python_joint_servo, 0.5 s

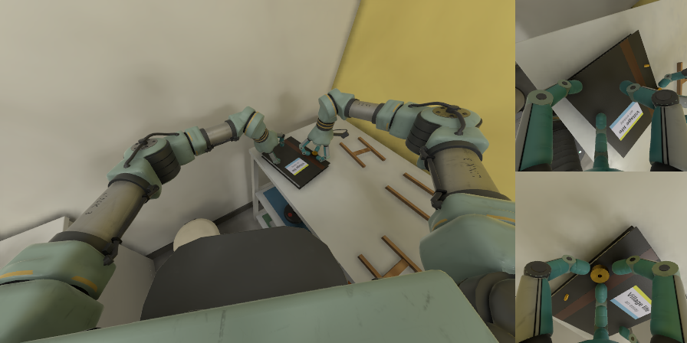R joints 86 41 -101 71 -115 91 45, 585 -328 804, 0 0 -100, -75 66 0, 36, tips 0 -26 132, 22 13 132, -22 13 132. L joints 76 0 -85 65 -127 66 -11, 608 -159 827, 27 -46 -85, 43 -73 53, 64, tips 0 40 146, 35 -20 147, -35 -20 146. Torso joints 312. Base. Head -8 51. Camera 101 -12 1341, 62 -9 -78, -14 -99 0
right.servo_j([1.501, 0.718, -1.765, 1.240, -2.015, 1.584, 0.779])
right.gripper.move(0.036)
right.move_thumb(0.000, -0.026, 0.132)
right.move_index(0.022, 0.013, 0.132)
right.move_middle(-0.022, 0.013, 0.132)
left.servo_j([1.319, 0.004, -1.491, 1.137, -2.209, 1.145, -0.198])
left.gripper.move(0.064)
left.move_thumb(0.000, 0.040, 0.146)
left.move_index(0.035, -0.020, 0.147)
left.move_middle(-0.035, -0.020, 0.146)
torso.move(0.312)
base.move(0.000, 0.000, 0.000)
head.move(-0.141, 0.889)

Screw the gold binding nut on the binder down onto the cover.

right.servo_j([1.562, 0.709, -1.885, 1.236, -1.912, 1.504, -0.542])
right.move_index(0.023, 0.013, 0.132)
left.servo_j([1.308, 0.002, -1.493, 1.131, -2.210, 1.137, -0.201])
left.gripper.move(0.069)
left.move_thumb(0.000, 0.040, 0.147)
left.move_index(0.035, -0.024, 0.148)
left.move_middle(-0.037, -0.028, 0.147)
